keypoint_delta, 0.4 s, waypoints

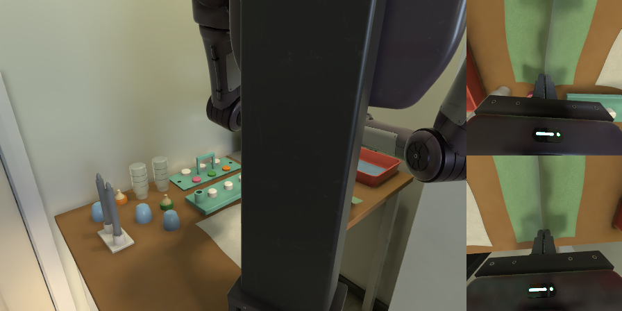R 323 489 832, 0 100 0, 78 0 63, 2. L 225 490 953, 1 100 0, -78 0 -63, 2. Base. Camera 556, -1 41 91, 100 1 0

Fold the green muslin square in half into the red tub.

R501464500502499504495499498 L499463499504501506497501501 B500500500
